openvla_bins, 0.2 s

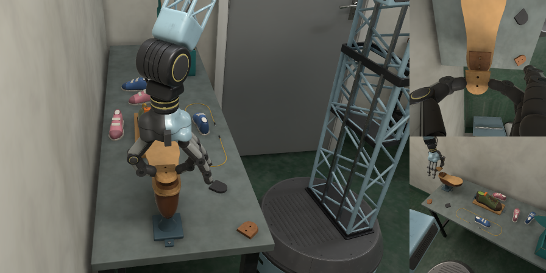R -91 85 922, -4 83 56, 98 -7 16, 43, tips 0 -35 158, 30 105 172, 0 31 161, -30 96 175. Camera 818, 4 -83 -56

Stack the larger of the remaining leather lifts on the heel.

128 125 133 130 129 127 46 128 128 128 128 125 129 128 128 128 128 128 128
